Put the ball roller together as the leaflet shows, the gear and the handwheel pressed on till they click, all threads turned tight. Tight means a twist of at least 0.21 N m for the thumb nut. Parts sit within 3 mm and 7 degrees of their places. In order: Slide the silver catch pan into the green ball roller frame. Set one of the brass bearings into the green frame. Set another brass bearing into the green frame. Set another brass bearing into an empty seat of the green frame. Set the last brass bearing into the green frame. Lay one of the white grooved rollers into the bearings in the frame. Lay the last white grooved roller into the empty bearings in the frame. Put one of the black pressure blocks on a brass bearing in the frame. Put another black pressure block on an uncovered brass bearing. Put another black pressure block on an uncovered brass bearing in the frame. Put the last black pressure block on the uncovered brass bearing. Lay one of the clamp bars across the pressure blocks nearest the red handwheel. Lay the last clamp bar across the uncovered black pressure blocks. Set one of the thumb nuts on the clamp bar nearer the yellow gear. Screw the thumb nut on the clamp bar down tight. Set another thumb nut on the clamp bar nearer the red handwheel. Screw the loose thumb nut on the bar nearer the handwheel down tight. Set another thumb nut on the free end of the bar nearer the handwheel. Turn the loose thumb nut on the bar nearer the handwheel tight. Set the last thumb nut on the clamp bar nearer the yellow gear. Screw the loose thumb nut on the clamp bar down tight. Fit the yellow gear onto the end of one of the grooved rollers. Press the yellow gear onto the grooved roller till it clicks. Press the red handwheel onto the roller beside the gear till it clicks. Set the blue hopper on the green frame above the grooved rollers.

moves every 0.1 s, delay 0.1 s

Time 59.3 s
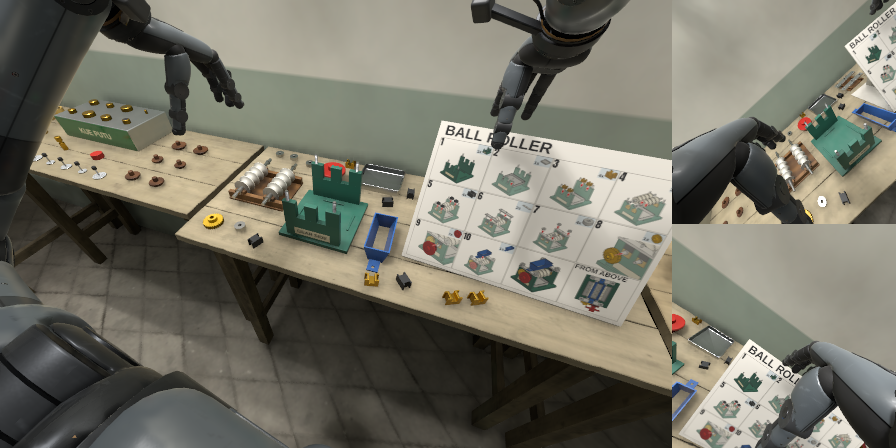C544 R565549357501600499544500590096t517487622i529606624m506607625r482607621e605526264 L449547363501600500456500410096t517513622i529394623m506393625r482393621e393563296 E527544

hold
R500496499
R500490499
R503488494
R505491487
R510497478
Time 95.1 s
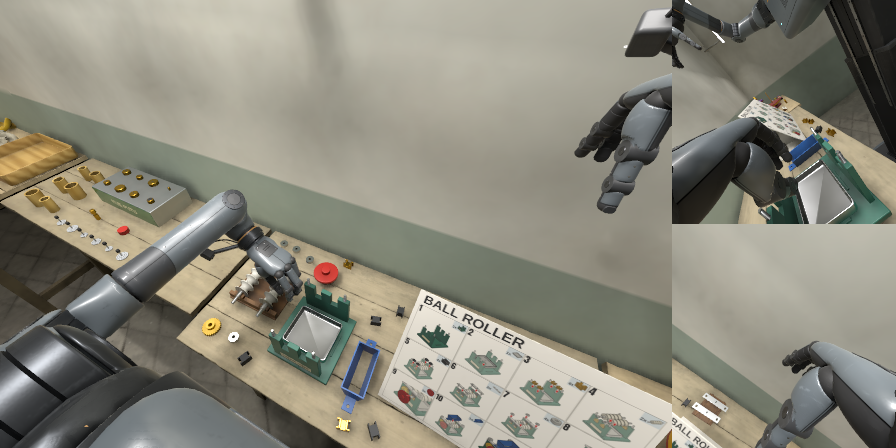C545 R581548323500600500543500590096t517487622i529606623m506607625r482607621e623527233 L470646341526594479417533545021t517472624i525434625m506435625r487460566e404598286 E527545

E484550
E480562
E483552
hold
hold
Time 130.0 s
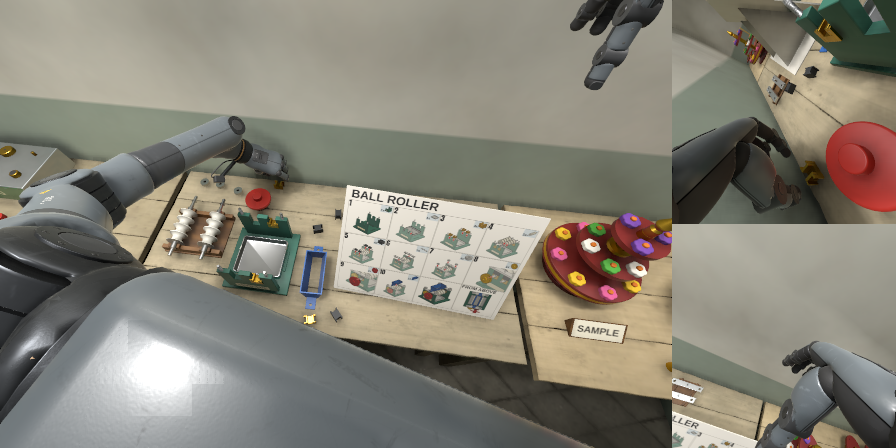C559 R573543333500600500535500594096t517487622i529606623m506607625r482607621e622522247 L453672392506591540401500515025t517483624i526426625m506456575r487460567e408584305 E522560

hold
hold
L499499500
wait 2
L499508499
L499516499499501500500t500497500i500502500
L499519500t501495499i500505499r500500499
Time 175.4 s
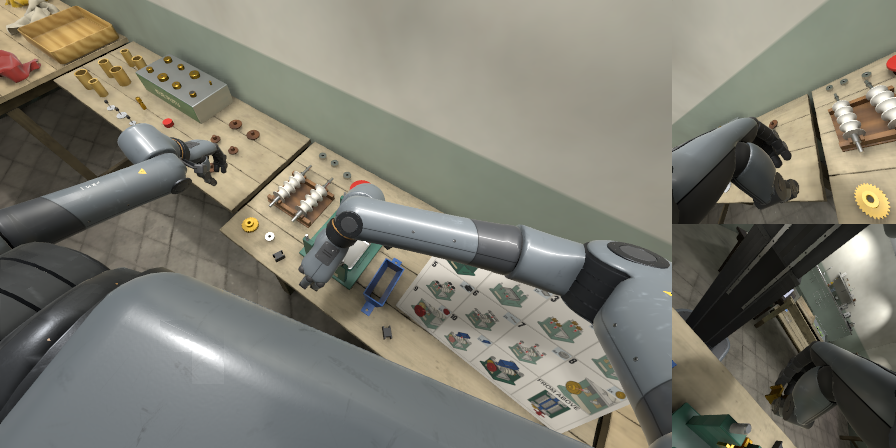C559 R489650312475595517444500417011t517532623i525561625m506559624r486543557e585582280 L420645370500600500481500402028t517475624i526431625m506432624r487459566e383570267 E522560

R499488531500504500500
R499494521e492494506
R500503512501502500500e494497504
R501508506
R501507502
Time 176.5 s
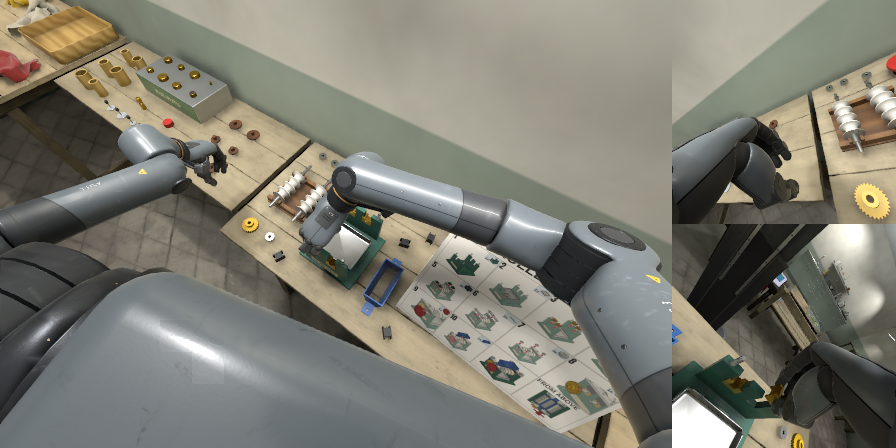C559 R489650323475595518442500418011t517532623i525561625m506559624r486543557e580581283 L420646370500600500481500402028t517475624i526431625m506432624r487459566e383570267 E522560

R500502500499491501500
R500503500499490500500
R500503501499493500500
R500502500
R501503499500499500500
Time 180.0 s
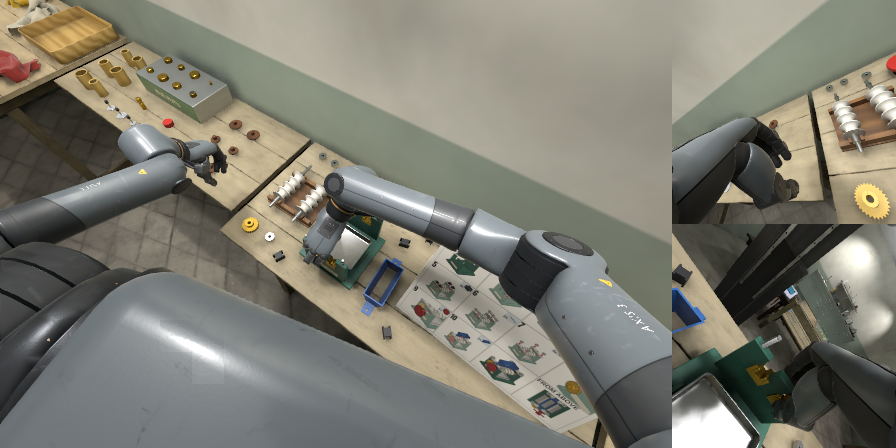C559 R489663323472595513453499412017t516529623i525564625m506562624r486543556e571586283 L420646370500600500481500402028t517475624i526431625m506432624r487459566e383570267 E522560

Rr500497506
R500497500t501499500r500498507 L500498500
R500488500r500499506 L501493500
R501478500500500499500r500500505e510488505 L503490500500499500500t500501500i500499500m500499500
R505470498499500498500e514483506 L507492502500495500500
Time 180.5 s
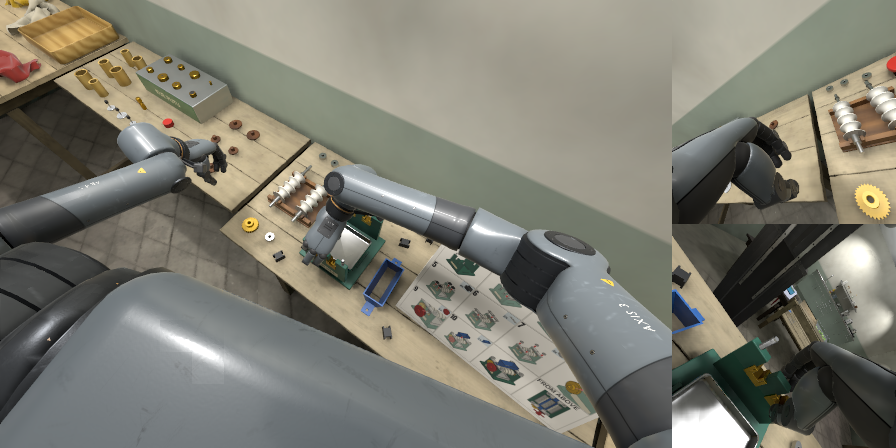C559 R489660323472595513453499412027t517525623i525568625m506569624r487540564e573584284 L421644370500600500481500402028t517475624i526431625m506432624r487459566e383569267 E522560

R511466495498500497500 L512497505500491500500t500503500i500497500m500497500
R519465492498500496500r500500501 L518503508500487500500m500497500
R527468490498500495500 L522508509500484500500t500503500m500497500
R534473487497499495500 L523510510500483500500t500503500i500497500m500497500
R539477484497499496500 L523510510501483500500t500503500
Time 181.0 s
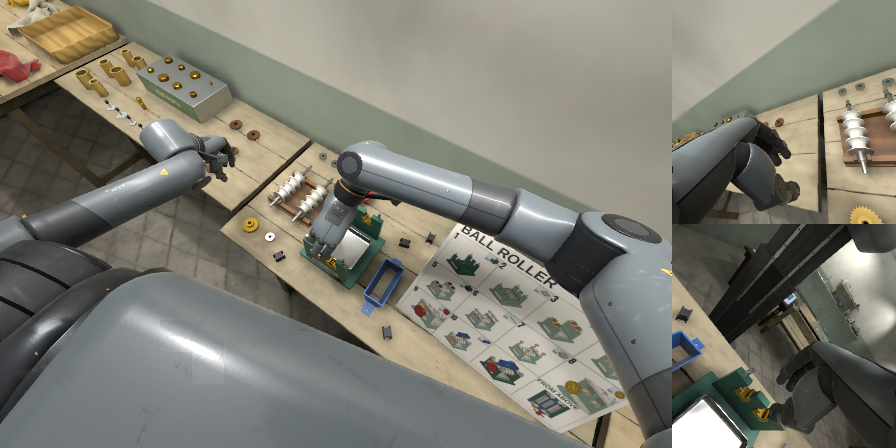C559 R499643319480597511452500412027t517525623i525568625m506569624r487540567e587575283 L429645374500600499503499400034t517478624i526428625m506428624r487459566e389583271 E522560

R542481483497500496500e535484487 L523509510501482500500t500504500i500496500m500496500
R543485482497500495500e533483485 L523510509500482500500i500498500m500498500
R543488482497500495500e531486482 L523510509500483500500t500504500i500496500m500496500
R544490482497500495500e529487480 L523510510501483500500i500498500m500498500
R544491482497500495500e528486478 L523510510500483500500t500505500i500495500m500495500
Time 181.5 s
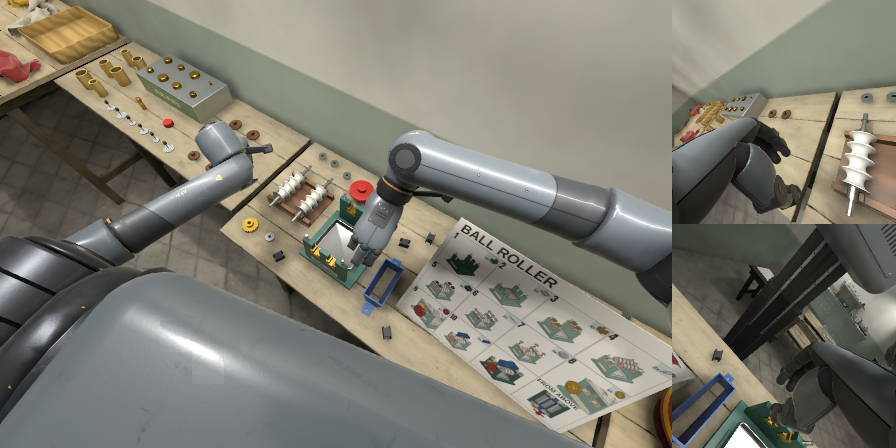C559 R523633310488599507452500412027t517525623i525568625m506569624r487540567e605567274 L442651379501600500536499407044t517483624i526423625m506423625r487459566e403598281 E522560

R545490481497500495500 L523509510500483501500t500502500i500498500m500498500
R545490481497500495500 L523510509500483501500t500505500i500495500m500495500
R544491482497499496500 L523510509501482500500t500502500i500498500m500498500
R541492483497499496500 L522510510501482500500t500505500i500495500m500495500
R536492485497500496500e515486479 L522510510500483500500t500502500i500498500m500498500
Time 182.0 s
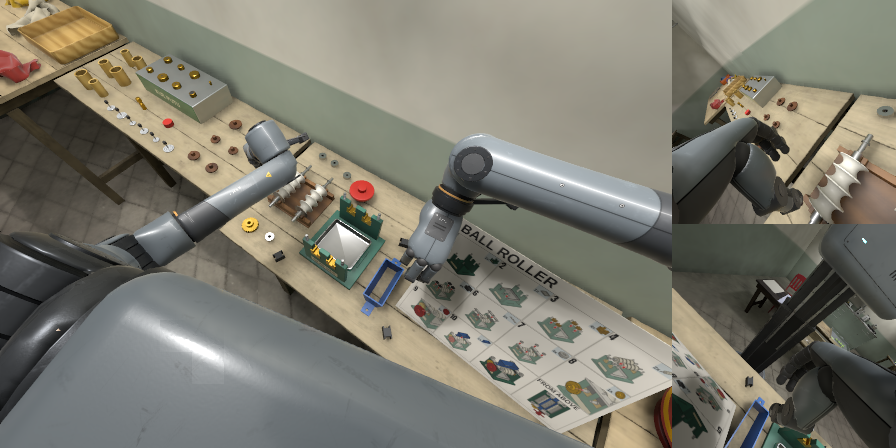C559 R547628300496600502453500412027t517525623i525568625m506569624r487540567e619559260 L454656385500600500565500424053t517488624i527418625m506418625r487459566e422606292 E522560

R527494489498500497500e511487484 L520510509500484500500t500505500i500495500m500495500
R518496493 L517511507500487500500t500503500i500498500m500498500
R508498497499500499500 L510513504500491500500t500503500i500497500m500497500
L504512502
R499500500 L501507501501499500500
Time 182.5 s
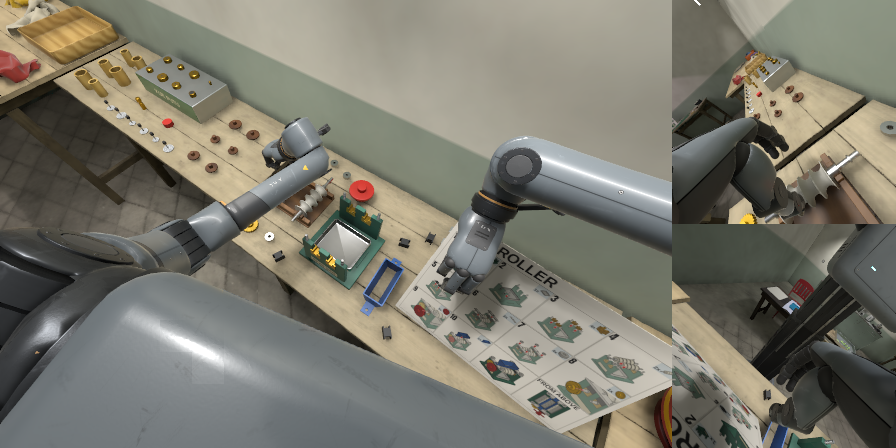C559 R558625296500600500452500412027t517525623i525568625m506569624r487540567e622555255 L463663389500600499581500442063t516493624i527414625m506414625r487459566e435608298 E522560

L500503500
hold
hold
hold
hold
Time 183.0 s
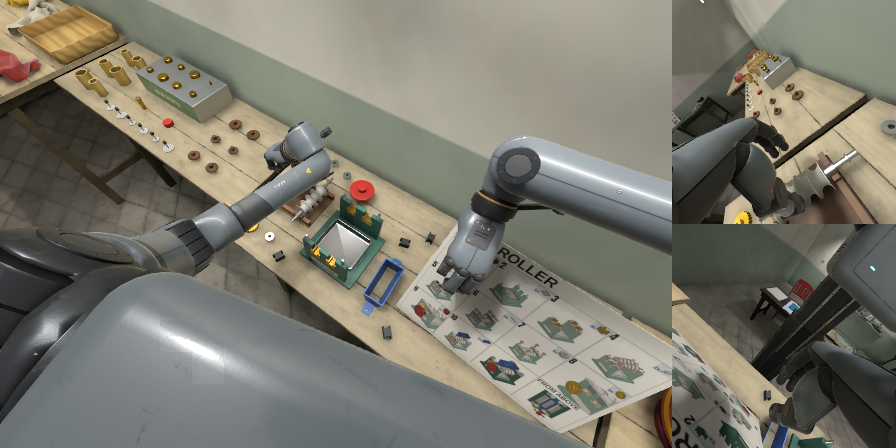C559 R558625296500600500452500412027t517525623i525568625m506569624r487540567e622555255 L463664389500600500581500442064t516493624i527413625m506413624r487459566e435608298 E522560

L501509500499501500500
L503519499t500498500i500502500m500502500
L503527500500501500500t501496500i500501500e505500501
L502531501t501489500i500505500m500505500r500500498
L500524500t500497500i500503500m500503500r500500501
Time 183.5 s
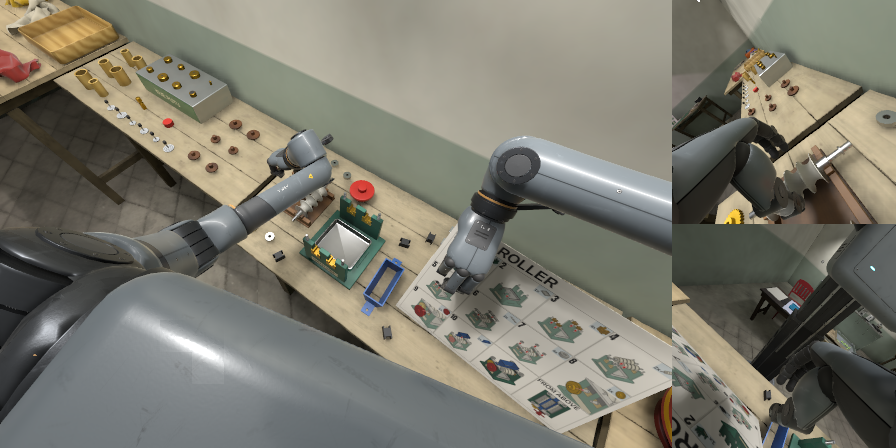C559 R558625296500600500452500412027t517525623i525568625m506569624r487540567e622555255 L464673389500600499581500441060t517491624i527414625m506415625r487459566e438609299 E522560

L500513499t500491499i500506499m500506499r500500499
L500504500t500503500i500501500m500501500r500500501
Lt500503500
hold
Lt500497500i500503500m500503500
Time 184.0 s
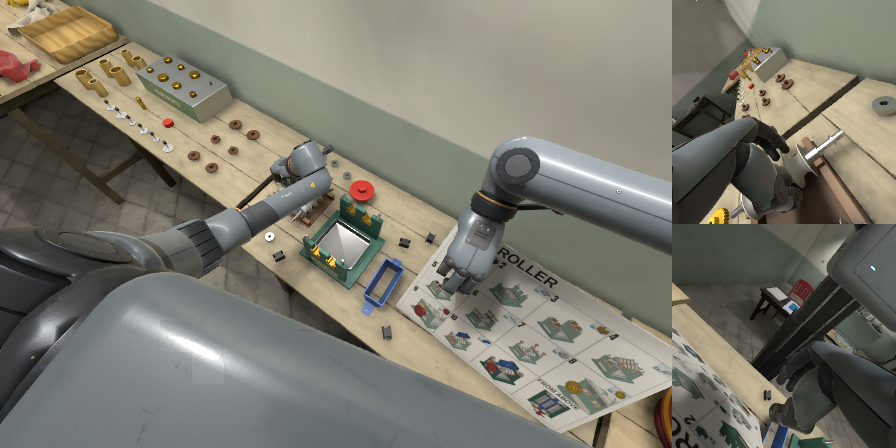C559 R558625296500600500452500412027t517525623i525568625m506569624r487540567e622556255 L464678389500600500581500441054t517488624i527418625m506418624r487459566e439609298 E522560

Lt500495500i500505500m500505500
Lm500505500
Lt500496500i500505500m500505500
Lt500496500i500505500m500505500
Lt500496500i500505500m500505500
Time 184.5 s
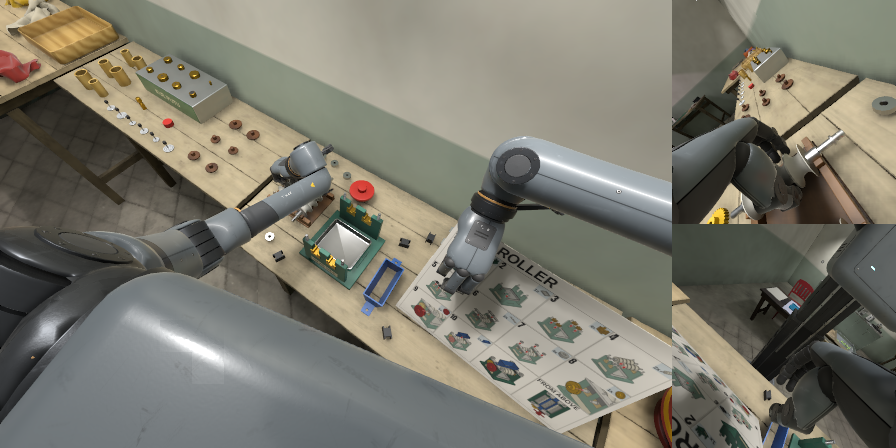C559 R558625296500600500452500412027t517525623i525568625m506569624r487540567e622555255 L464678389500600500581500441042t517483624i526424625m506424624r487459566e439609298 E522560

Lt500496500i500505500m500505500
Lt500496500i499505500m500499500
Lt500496499i500502499m500502499
Lt501486497i500507498m500507498r500500498
Lt502476493i499512497m500512496r500500497
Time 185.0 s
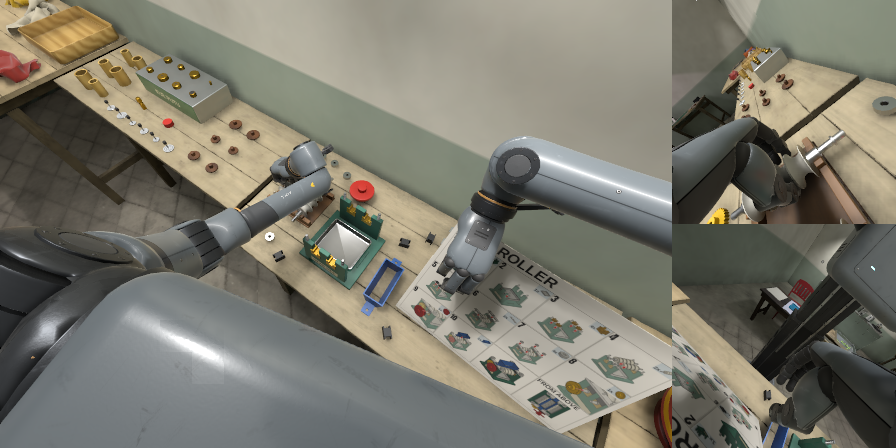C559 R558625296500600500452500412027t517525623i525568625m506569624r487540567e622555255 L464678389500600500581500441035t517479624i526428625m506428624r487459566e439609298 E522560

L500500500t503472492i499515497m500513496
Lt503475493r500500497
Lt502479495i499512498m500511497r500500497
Li499512497
Lt503479494r500500497
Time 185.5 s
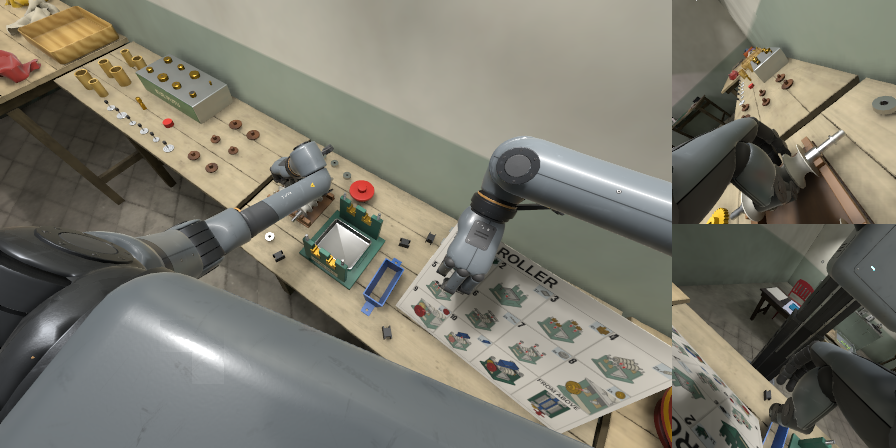C559 R558625296500600500452500412027t517525623i525568625m506569624r487540567e622555255 L464679389500600500581500441032t516477623i526429625m506429624r487459562e439609298 E522560

hold
L500498499
L500491499500502500500r500499498
L500483500500505500500t503477494i499512497m500511496r500499498
L501480499500510500500t503478494r500499498
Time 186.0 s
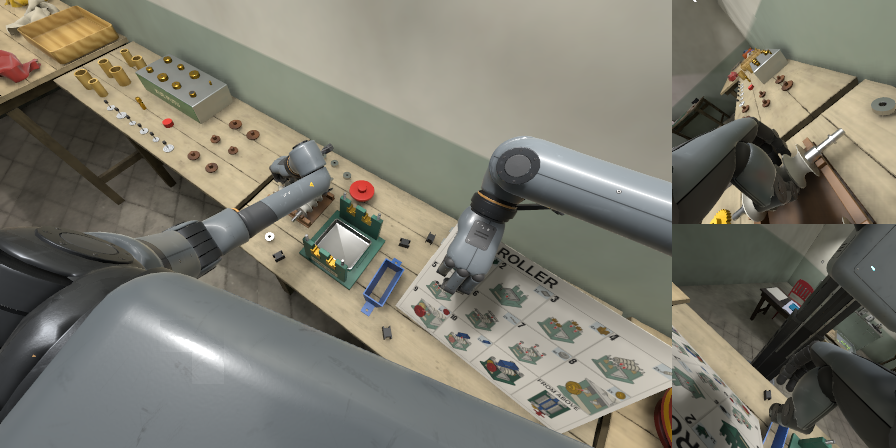C560 R558625296500600500452500412027t517525623i525568625m506569624r487540567e622555255 L464675388500600500578500438032t517477623i526429625m506429624r487459558e437609297 E522560

L501481498500515500500r500499498
L501483497500518500500t503475493i499513497m500512496r500499499
L502483496500519500500t503472491i499515496m500513495
L504484494500518500500t504469490i499516496m500515495
L505485493500518500500e477492495
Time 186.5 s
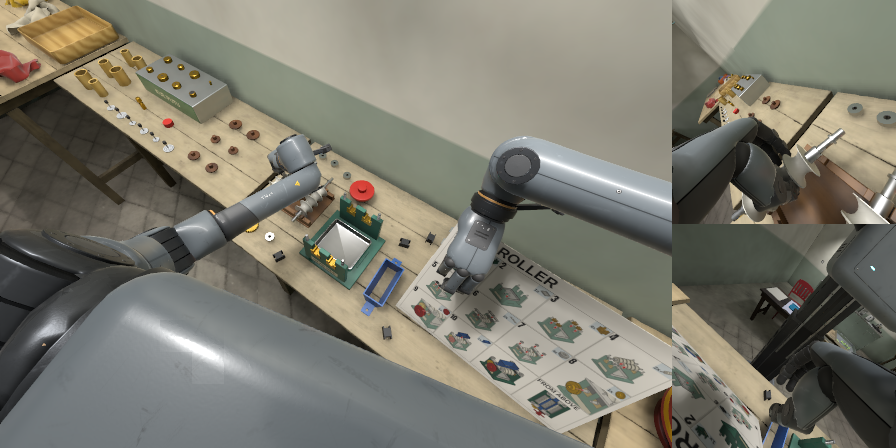C559 R558625296500600500452500412027t517525623i525568625m506569624r487540567e622555255 L466666387500600500555500416031t517477623i526429625m506430624r486458557e426607293 E522560

L505486492499518500500
L505487491499518500500
L505488491500518500500
L506488490500518500500
L507489489500518500500
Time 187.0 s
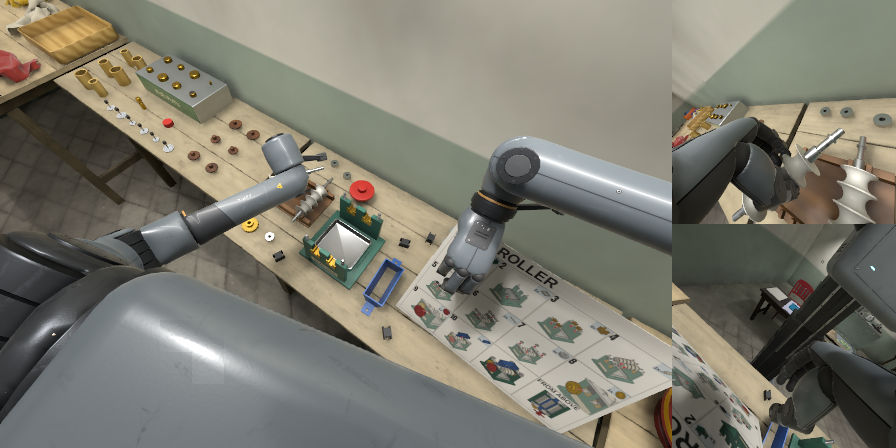C559 R558625296500600500452500412027t517525623i525568625m506569624r487540567e622555255 L469659382500600500523500403031t517477623i526429625m506430625r486457557e414603290 E522560

L507489489500518500500
L507491489499518500500
L508491489499519500500e483485500
L508492488500518500500e483484500
L507492488500518500500
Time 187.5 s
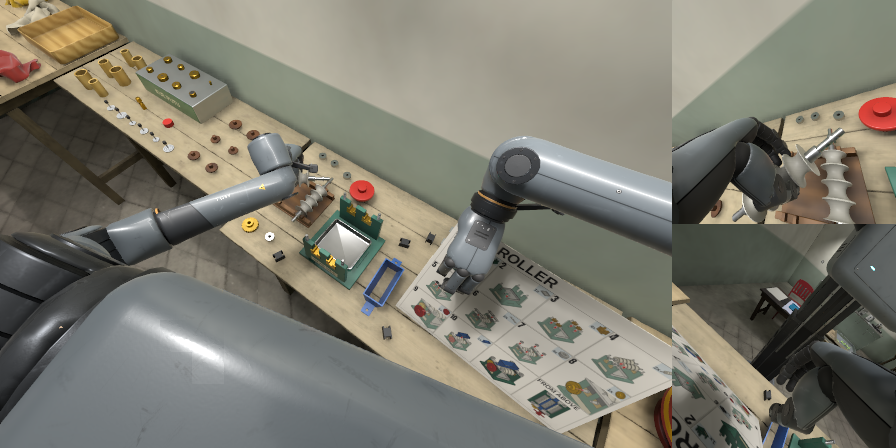C559 R558625296500600500452500412027t517525623i525568625m506569624r487540567e622555255 L473654376500600500487500401031t517477623i526429625m506430625r486457557e405596289 E522560

L507493487499518500500
L508493487499518500500
L508494487500518500500
L508494487500518500500
L508494487499518500500
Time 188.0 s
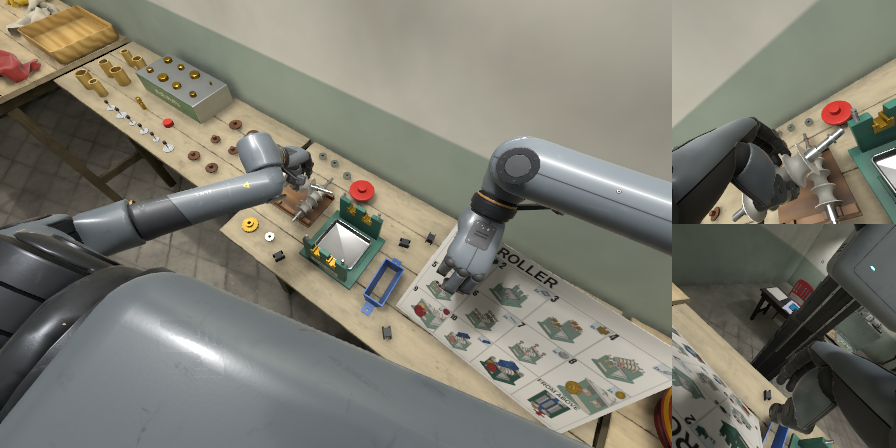C559 R558625296500600500452500412027t517525623i525568625m506569624r487540567e622555255 L478651368500600500451500413031t517477623i526429625m506430625r486457557e399588289 E522560

L509494488499518500500
L509495487500518500500
L508495487500518500500
L508495487500518500500
L508495487500518500500
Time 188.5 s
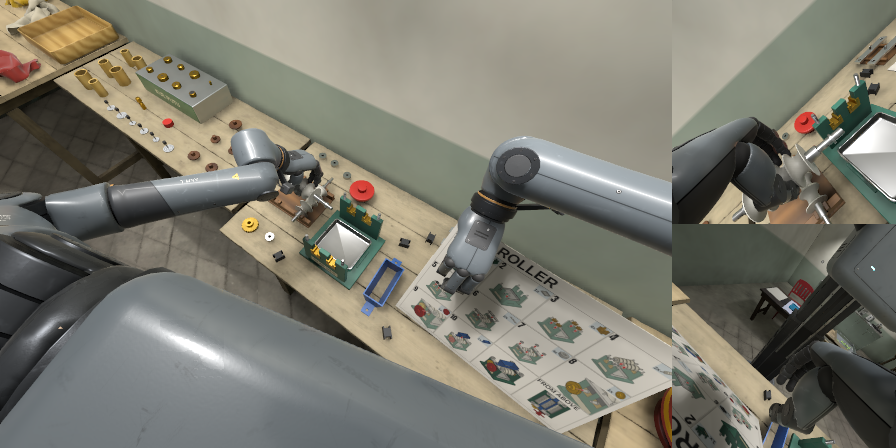C559 R558625296500600500452500412027t517525623i525568625m506569624r487540567e622555255 L482649362500600500427500432031t517477623i526429625m506430625r486457557e395578293 E522560

L508495487499518500500
L509495487499519500500
L509496487500518500500
L509495486500518500500
L508495486499518500500
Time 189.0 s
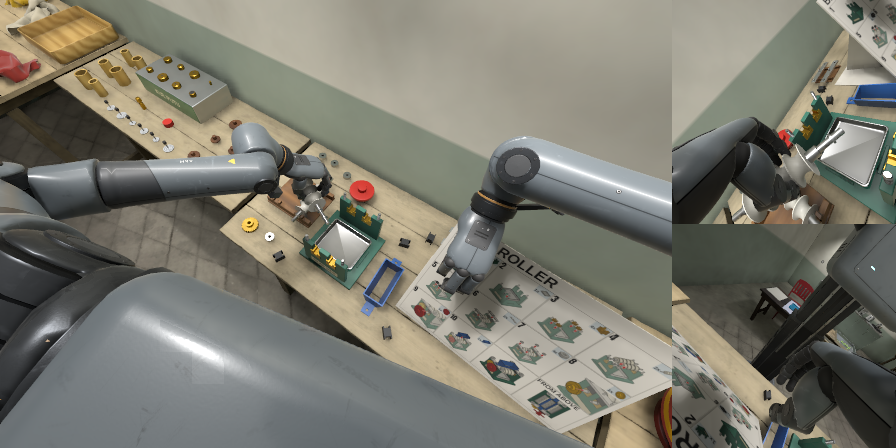C559 R558625296500600500452500412027t517525623i525568625m506569624r487540567e622555255 L487647355500600500408500461031t517477623i526429625m506430625r486457557e395570298 E522560

L508496486499518500500
L509497487500519500500
L509497487500519500500e506493511
L508497487500518500500e506497509
L508497486500518500500e506501507
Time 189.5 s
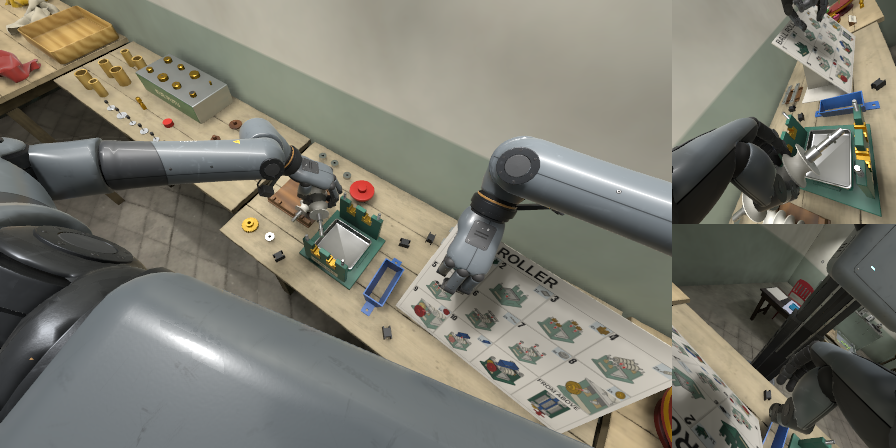C559 R558626296500600500452500412027t517525623i525568625m506569624r487540567e622555255 L492645347500600500400500499031t517477623i526429625m506430625r486457557e397567303 E522560

L509498486499518500500e508504508
L509499487499518500500e509504509
L508500487500518500500
L509501487500518500500
L508504487500518501500
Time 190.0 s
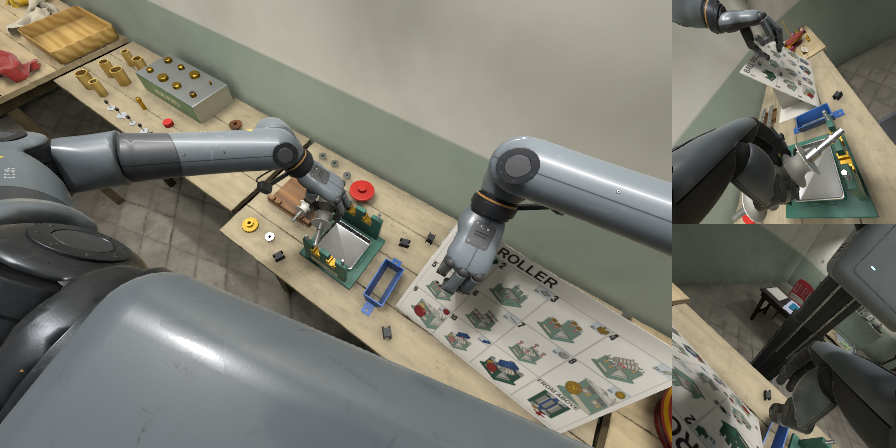C559 R558626296500600500452500412027t517525623i525568625m506569624r487540567e622555255 L497646340501600500406501533031t517477623i526429625m506430625r486457557e402570308 E522560

L507506488500519501500
L506509491500518500500
L504512494500517500500
L502513497500512500500
L501513499500506500500
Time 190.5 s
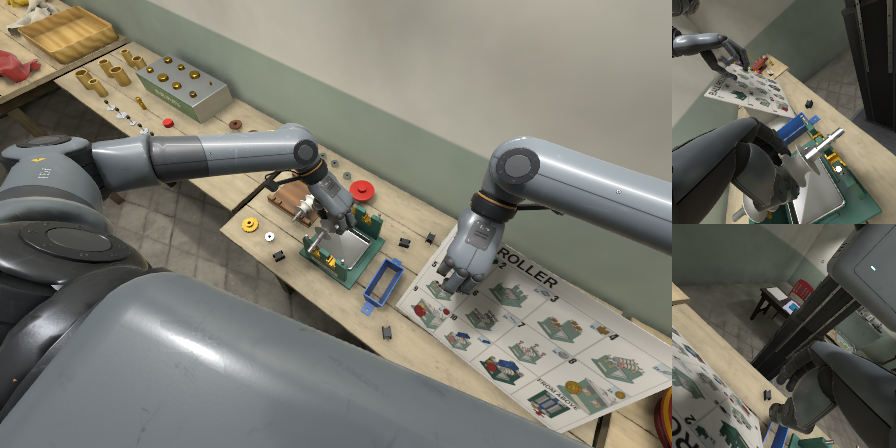C559 R558626296500600500452500412027t517525623i525568625m506569624r487540567e622555255 L500652336500600500418500558031t517477623i526429625m506430625r486457557e409576311 E522560

L500508499500503500500
Lt503470490m500515493
hold
L500499500
hold
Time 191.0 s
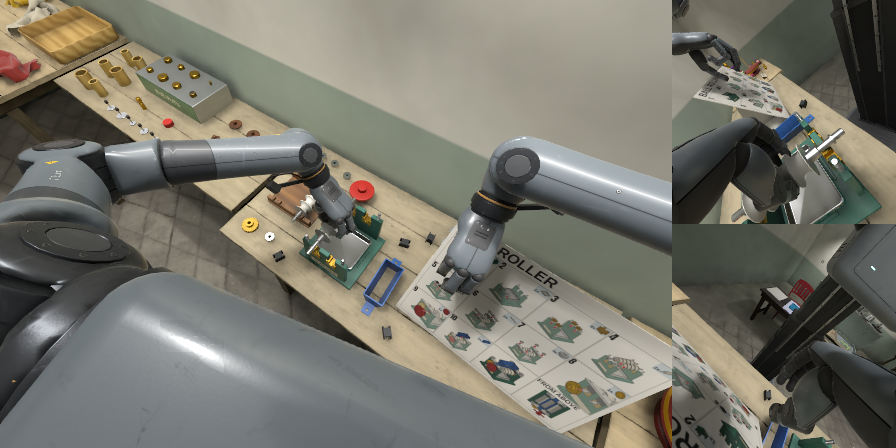C559 R558626296500600500452500412027t517525623i525568625m506569624r487540567e622555255 L500654336500600500420500560031t517477623i526429625m506430624r486457557e410577312 E522560

hold
L500500500
L501502499
L501504499501500500500
L501504500
L501504500501501499500
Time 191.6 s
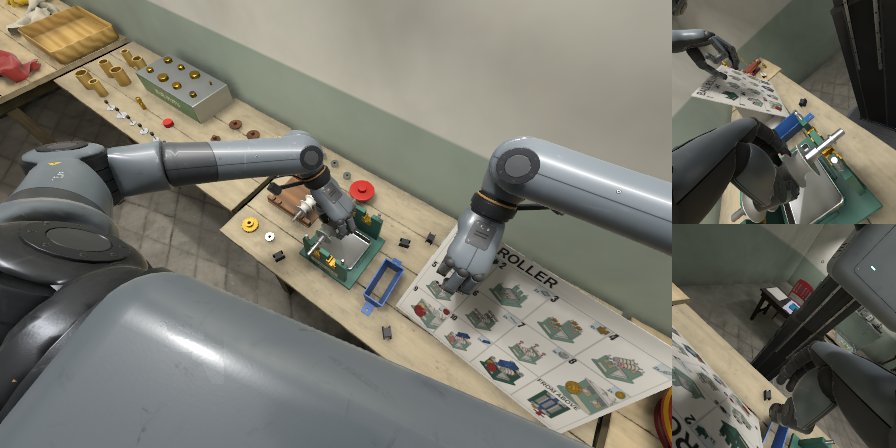C559 R558626296500600500452500412027t517525623i525568625m506569624r487540567e622555255 L500656336501600501420500560031t517477623i526429625m506430624r486457557e411578312 E522560

L501505500
L501505500501501499500
L501504500
L501503500
L501502500501500500500
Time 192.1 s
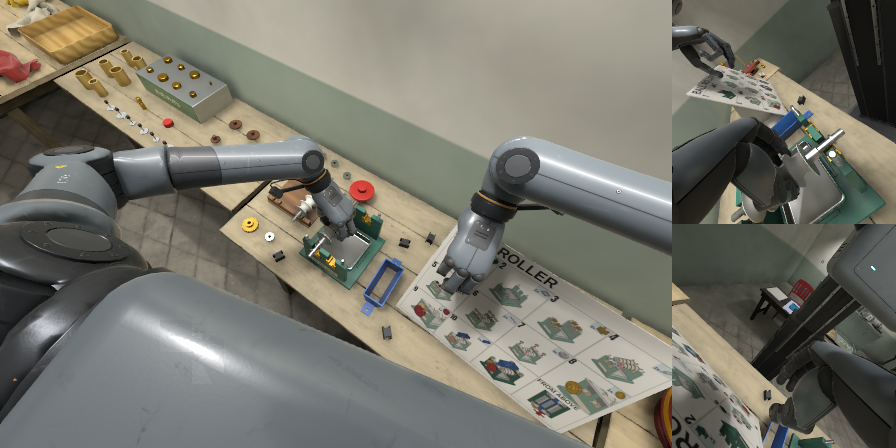C559 R558626296500600500452500412027t517525623i525568625m506569624r487540567e622555255 L501659336502600502421500561031t517477623i526429625m506430624r486457557e411579311 E522560

L500502500
L500503500
L500505500
L500505500
L500504500
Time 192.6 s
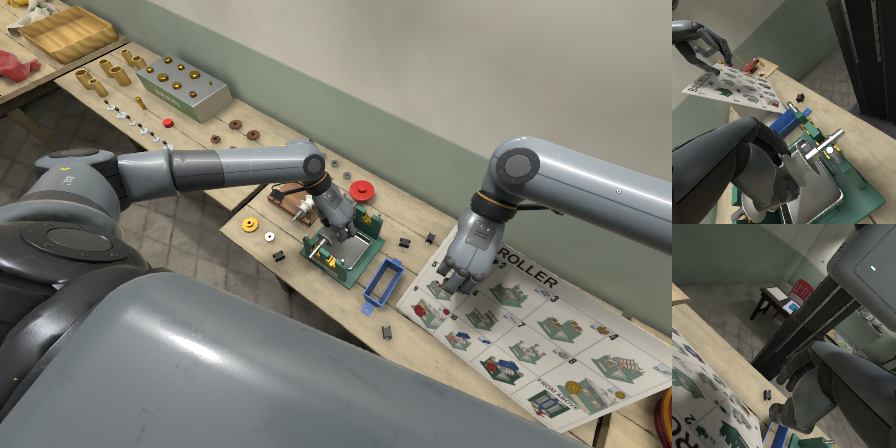C559 R558626296500600500452500412027t517525623i525568625m506569624r487540567e622555255 L501661337502600502421500561031t517477623i526429625m506430624r486457557e412581311 E522560

L500504500
L500505499
L500504499
L500502500
L500501500
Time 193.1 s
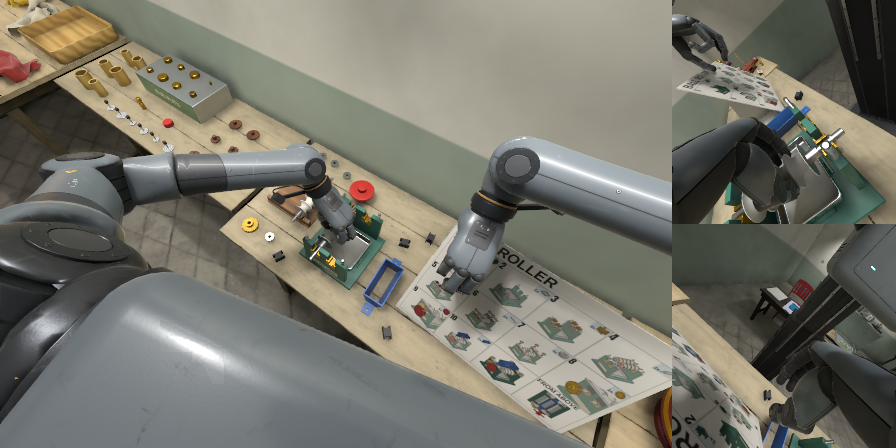C559 R558626296500600500452500412027t517525623i525568625m506569624r487540567e622555255 L501664337502600502421500561031t517477623i526429625m506430624r486457557e413582311 E522560

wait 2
L500501500t502480495i499511498m500510497
Lt500495499i500503499m500502499
Lt500501500i500499500m500499500
Lt500501500i500498500m500499500
Lt500501500i500498500m500498500
Lt500502500i500498500m500498500
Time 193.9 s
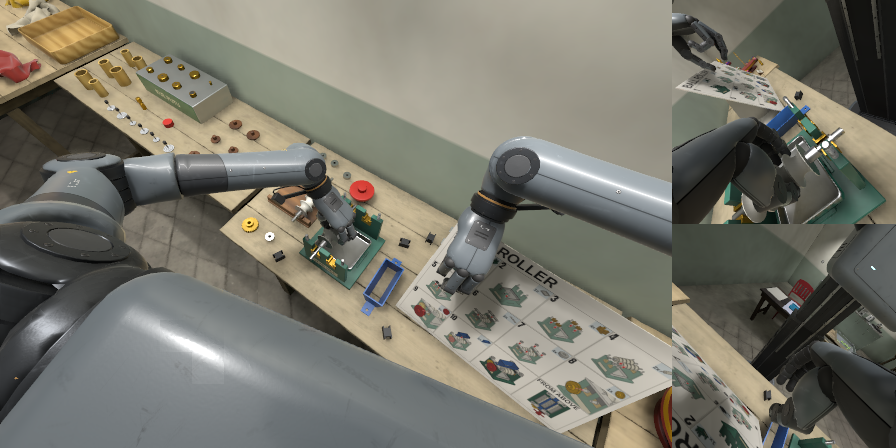C559 R558626296500600500452500412027t517525623i525568625m506569624r487540567e622556255 L501664337502600502421500561036t517480623i526427625m506428624r486457557e413582311 E522560

L500501500t500507500i501494500m500493500r500501502
Lt500509500i501493500m500492500r500501505
L500497500500499500500t500506500i500496500m500495500r500501505
L499488500500498500500t500502500r500501506
L499482500500494500500r500501505
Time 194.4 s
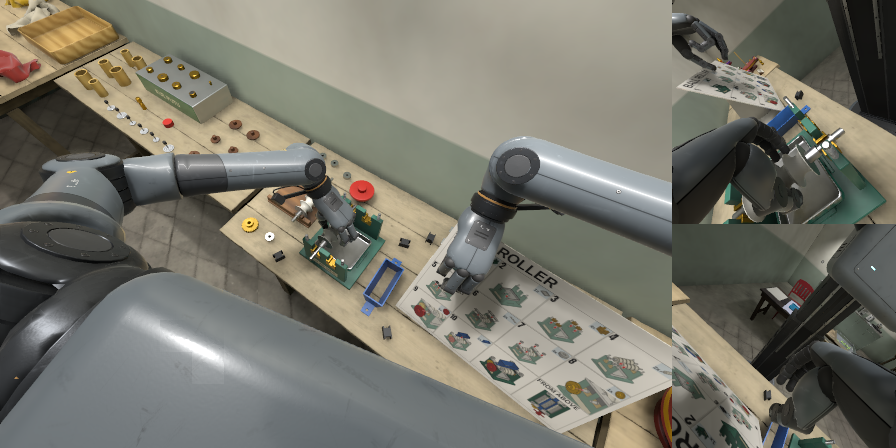C559 R558626296500600500452500412027t517525623i525568625m506569624r487540567e622556255 L501661337502600503419500559050t517487623i527421625m506420624r487459563e412581311 E522560

L500484500500488500500r500501504
L500487500500483500500i500499500m500499500
L499488501500481500500r500500501
L499488502500481499500r500500501
L499489503500482499500e488489494
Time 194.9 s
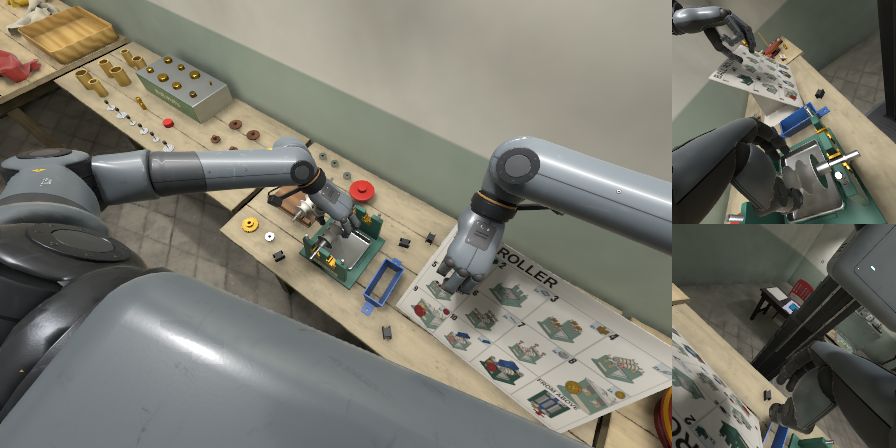C559 R558626296500600500452500412027t517525623i525568625m506569624r487540567e622556255 L500654338501600503405500530051t517487623i527420625m506420624r487460566e405576307 E522560

L498489503500482500500t500501500i500499500
L498489505500482500500
L498490506500481500500m500499500
L497492506500481500500
L496492507500482500500i500499500
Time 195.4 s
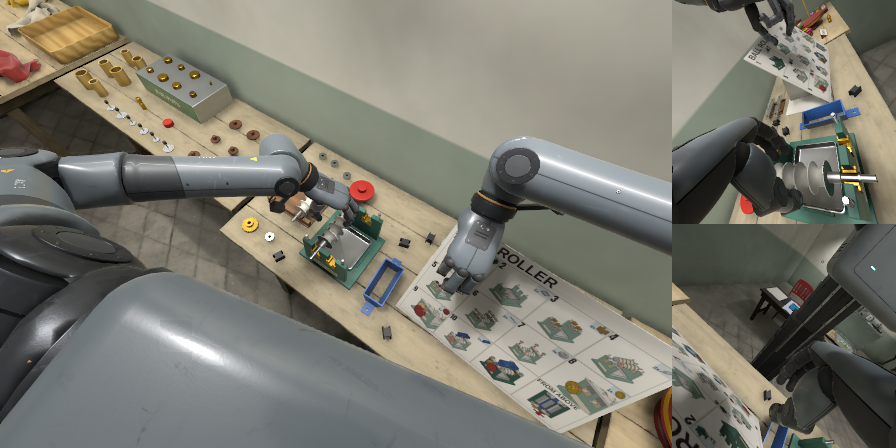C559 R558626296500600500452500412027t517525623i525568625m506569624r487540567e622556255 L499649340500600502400500499052t517488623i527419625m506419624r487460567e399573303 E522560

L496493509500482500500
L496495510500481500500t500501500m500499500
L496496510500481499500
L496497510500481499500i500499500
L495498510500482500500
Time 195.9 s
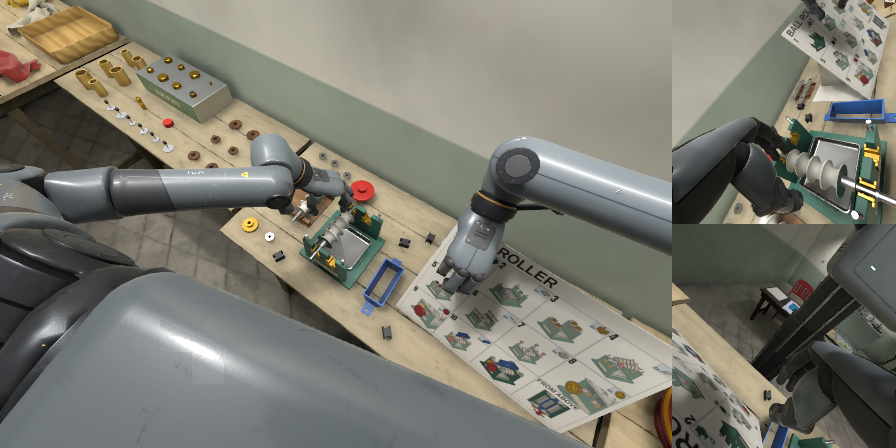C559 R558626296500600500452500412027t517525623i525568625m506569624r487540567e622556255 L497646345500600501407500464054t517488623i527418625m506418624r487460567e397576297 E522560

L495499510500482500500t500501500m500499500
L495499511501481500500
L495500511501481500500
L495500511500482500500
L495501510500482500500t500501500i500499500m500499500
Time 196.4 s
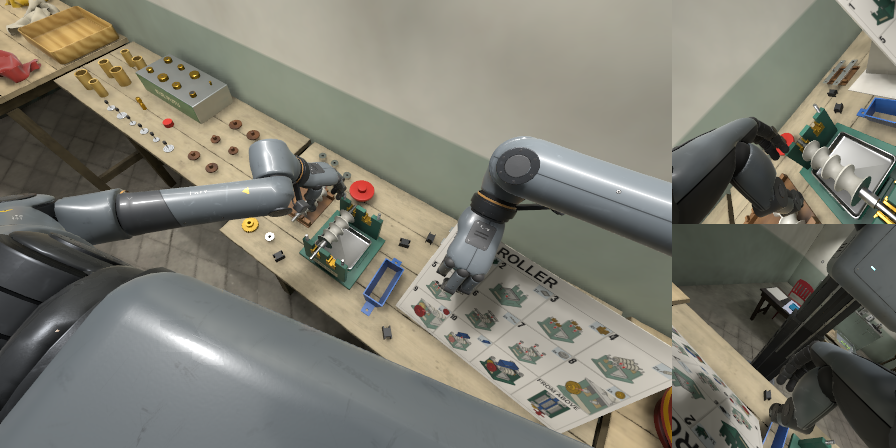C559 R558626296500600500452500412027t517525623i525568625m506569624r487540567e622556255 L493645351499600501425500434055t516489624i527418625m506417624r487460567e398584292 E522560

L495502510500482500500
L495502511500481500500i500499500
L495502511501481500500
L495503510501482500500t500501500i500499500
L495503510500482500500
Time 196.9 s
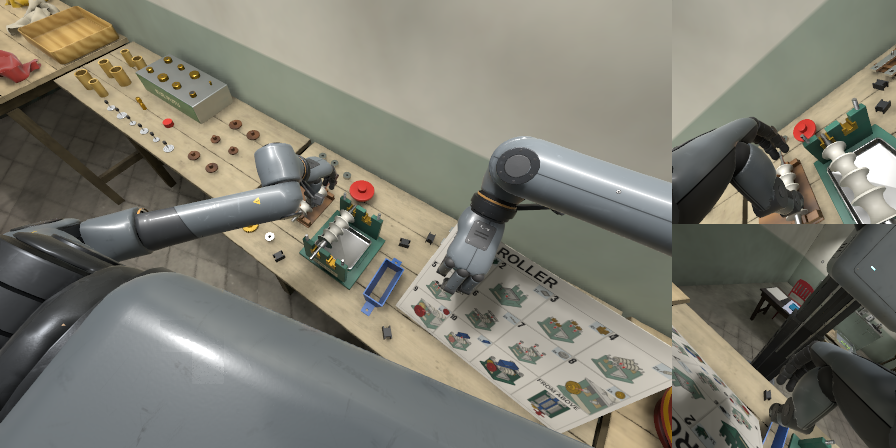C559 R558626296500600500452500412027t517525623i525568625m506569624r487540567e622556255 L490647358499600500456500410057t516490624i527416625m506417624r487460567e402593288 E522560

L496502510500482500500m500499500
L496503511500482500500
L495503510500482500500t500501500i500499500
L495504510501481500500
L495504510501482500500m500499500
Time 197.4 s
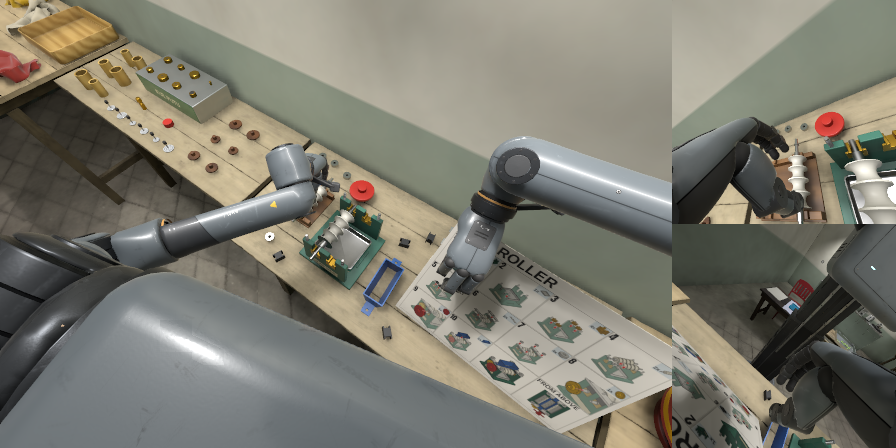C559 R558626296500600500452500412027t517525623i525568625m506569624r487540567e622555255 L487649363499600500490500401059t516491624i527416625m506416624r487460567e410601287 E522560

L495504510500482500500
L495504510500482500500t501501500i500499500
L496504510500482500500
L496505510500481500500m500499500
L496505509501481500500t500501500
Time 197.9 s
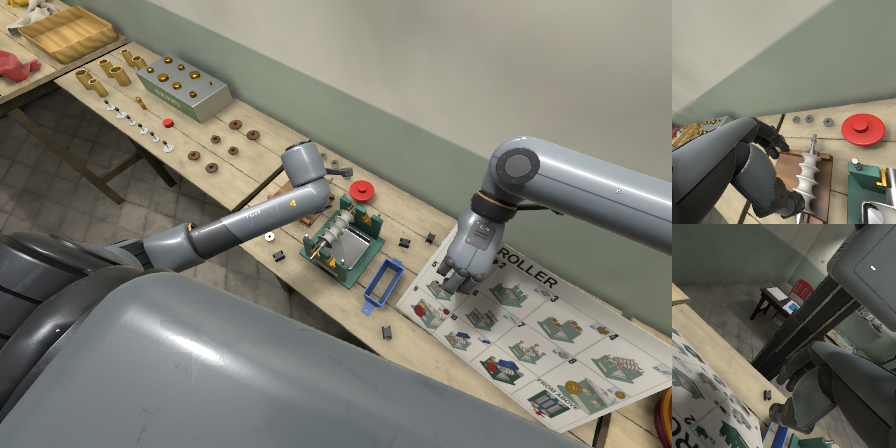C559 R558626296500600500452500412027t517525623i525568625m506569624r487540567e622555255 L485652369500600499525499403061t517492624i527415625m506415624r487460567e419607288 E522560

L496506508501482500500i500499500e516506506
L496506509500482500500
L496507509500482500500t500501500m500499500
L496508508500482500500
L497508507500482500500t500501500i500499500
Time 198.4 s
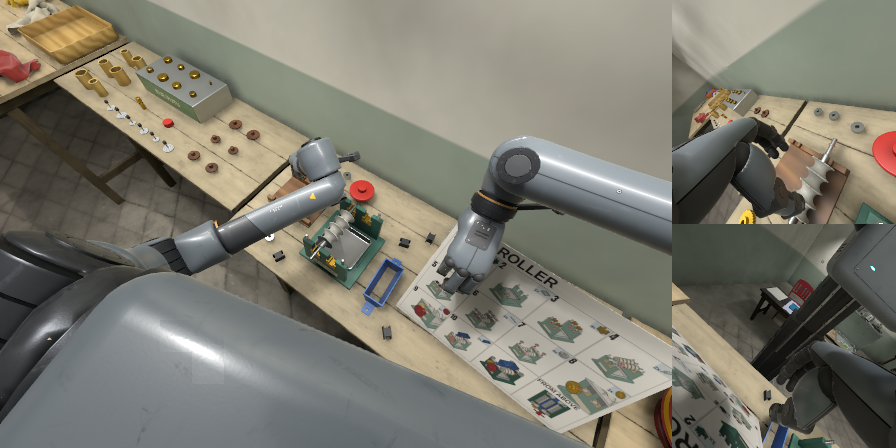C559 R558625296500600500452500412027t517525623i525568625m506569624r487540567e622555255 L483655373500600499554499416062t517492624i527414625m506414624r487460567e429610291 E522560

L497509506501482500500
L497510505501482500500t500501500m500499500
L498510503500482500500
L500511502500484500500
L500513501500489501500
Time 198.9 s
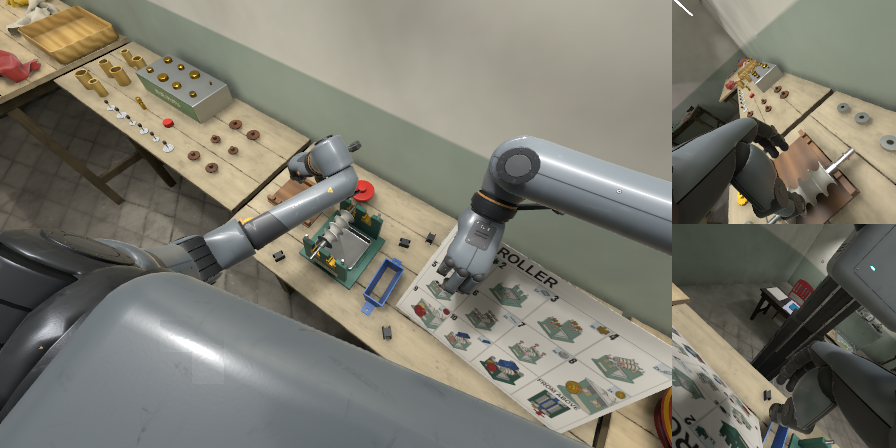C559 R558625296500600500452500412027t517525623i525568625m506569624r487540567e622555255 L482661376500600500580499440064t517493624i527413625m506413624r487460567e441613293 E522560

L499511500500495501500
L499506500500498500500
L500502500
hold
hold
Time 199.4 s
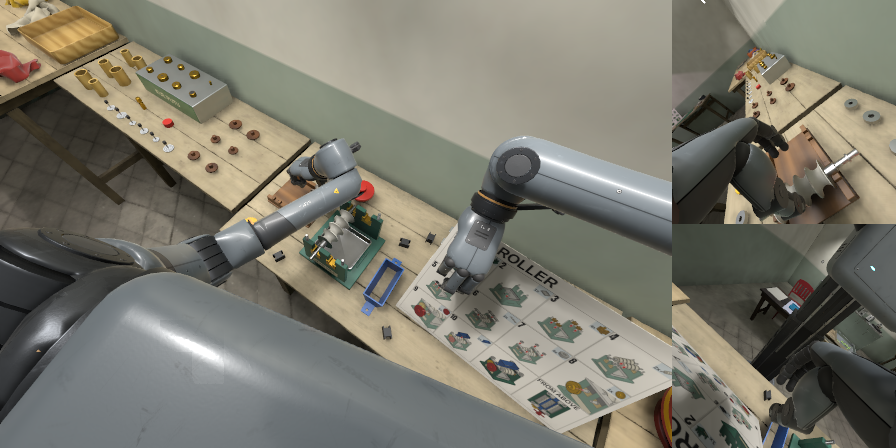C559 R558625296500600500452500412027t517525623i525568625m506569624r487540567e622555255 L482664376500600499582500442064t517493624i527413625m506413624r487460567e443613293 E522560

hold
L502508500501501500500
L504518501501502500500t500498500i500502500m500503500
L503528501t500495500e503499501
L501532501t500498500m500502500
L500524500t500495500i500502500m500502500
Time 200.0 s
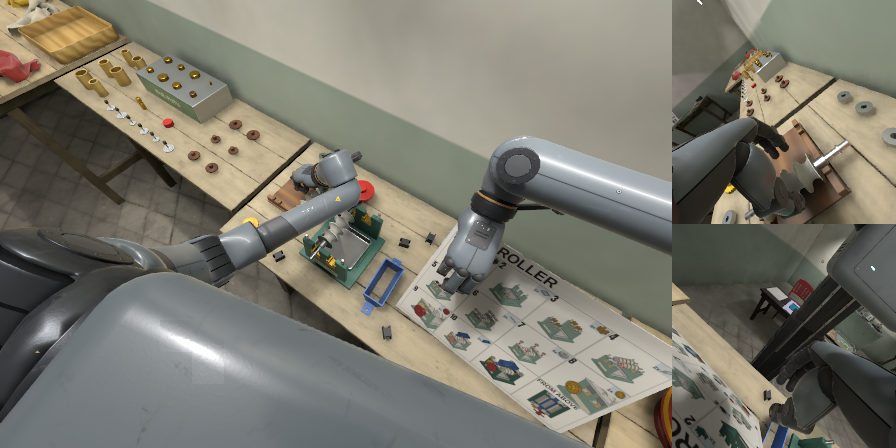C559 R558626296500600500452500412027t517525623i525568625m506569624r487540567e622556255 L483675376500600500581500441059t517490624i527415625m506415624r487460567e445613293 E522560

L500513500t501486499i499508500m500507499r500500498
Lt500498500i500501500m500501500r500499500
L500501499t500503500i500501500m500500501r500500501
Lt500503500i500503500m500502501r500500501
Lt500501500m500505500
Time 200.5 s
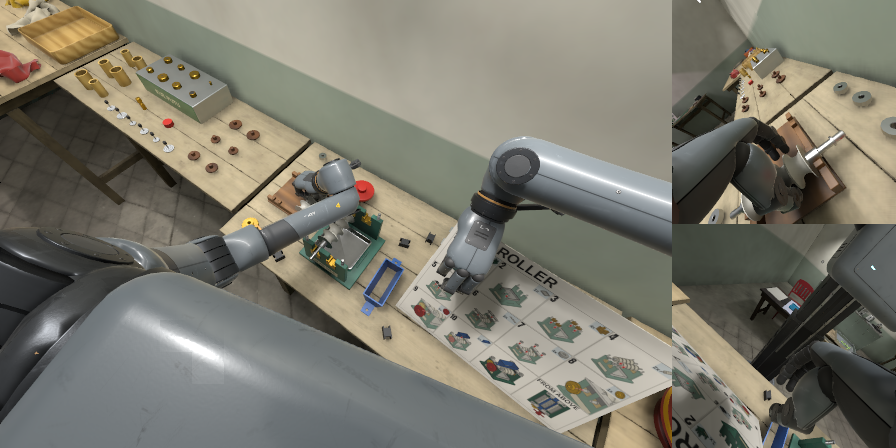C559 R558626296500600500452500412027t517525623i525568625m506569624r487540567e622556255 L483679376500600500581500441051t517487623i527420625m506419625r487460567e446613293 E522560

Lt499500500i500505500m500505500
Lt500501500i500505500m500505500
Li500505500m500505500
Li500505500m500505500
Li499505500m500505500
